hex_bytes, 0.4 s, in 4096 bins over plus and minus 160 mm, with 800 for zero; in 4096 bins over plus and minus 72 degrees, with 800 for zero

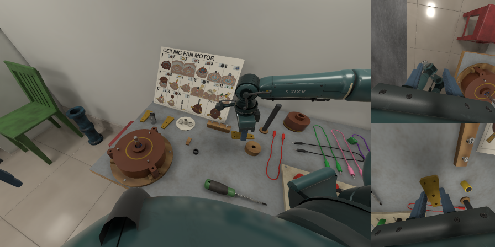R 224 420 352, 21 98 -2, 14 0 99, 30. L -406 324 102, 0 100 1, 45 -1 89, 46. Base. Head -18 46. Camera 506, 0 72 70, 100 0 0

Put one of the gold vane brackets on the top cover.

800800800800800800FCD80080080080080080093DA0BAB9835800800
